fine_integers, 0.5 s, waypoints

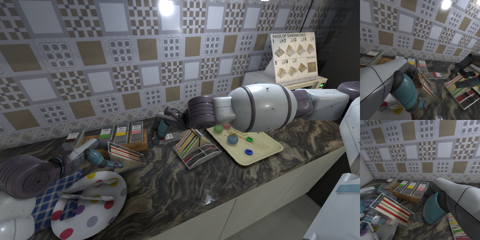R 593 -199 198, 16 56 -81, 96 -26 0, 5, tips 21 39 154, 24 73 155, 8 54 93. L 621 -64 158, -16 -71 -69, -98 21 1, 51, tips 22 -22 153, 30 -94 155, 5 -94 154. Base. Head -34 35. Camera 176 -50 595, 68 -46 -57, -56 -83 0
59346,-19926,19826,-21318,-16285,-6923,505,2149,3850,15386,2421,7345,15517,850,5446,9292,62134,-6398,15751,15335,-18830,6469,5148,2205,-2183,15312,3016,-9353,15474,535,-9389,15417,0,0,0,-5980,6073

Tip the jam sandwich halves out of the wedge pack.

59362,-19955,19827,-21290,-16295,-6897,0,2200,4541,15208,2482,6893,15390,851,5410,9229,62106,-6387,15801,15333,-18830,6476,3704,2581,-5986,14310,2919,-6649,14847,566,-8002,15022,-14,5,-2,-5980,6073
